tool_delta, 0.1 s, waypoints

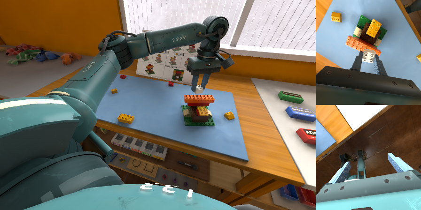R 454 115 -20, 0 100 0, 79 0 -61, 110. L 167 270 419, 0 100 0, -97 0 -23, 30. Base. Head 38 41. Camera 416, 0 66 75, 100 0 0

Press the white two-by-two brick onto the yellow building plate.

R500500500 L562496518500501525470 B500500500 E496500
